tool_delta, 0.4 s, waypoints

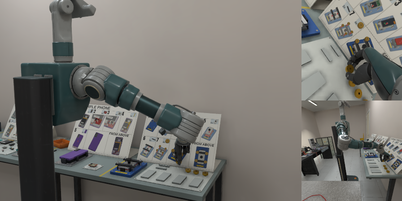R 137 511 1439, -1 100 -1, 1 1 100, 19, tips 15 29 124, 24 64 126, 5 63 125, -10 40 60, -21 40 54. Base. Camera 561, 0 14 99, 100 0 0

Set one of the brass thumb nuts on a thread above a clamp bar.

R567514466500500498485t502518494i498490497m500493497r500501497l500500498 B500500500
